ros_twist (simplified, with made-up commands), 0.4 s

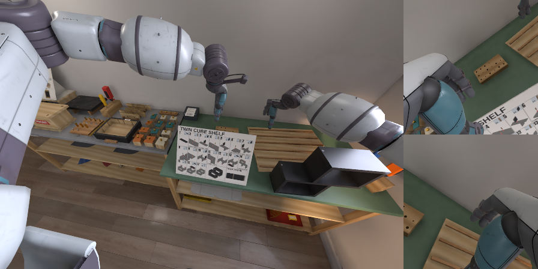R 829 -274 247, 1 -1 -100, 100 1 1, 106, tips 21 -5 153, 30 121 155, 6 121 154. L 655 26 374, -19 2 -98, -98 5 19, 50, tips 21 -23 153, 30 -93 154, 6 -93 155. Base. Camera 128 14 757, 70 12 -71, 17 -99 0

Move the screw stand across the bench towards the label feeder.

finished: true
